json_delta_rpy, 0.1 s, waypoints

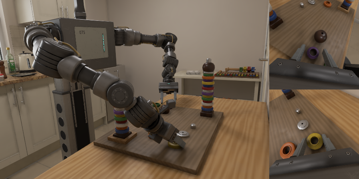R 689 -131 38, 21 69 -70, 95 -30 0, 54. L 466 223 57, 33 -64 -69, -89 -46 0, 60. Camera 989 -715 379, -61 76 -22, 78 62 -5

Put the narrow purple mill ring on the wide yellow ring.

{"right": {"position": {"x": -8.8, "y": -3.1, "z": 52.9}, "rotation": {"roll": 0.0, "pitch": 0.0, "yaw": 0.6}, "grip": 0.40}, "left": {"position": {"x": 0.2, "y": -0.1, "z": 1.0}}}
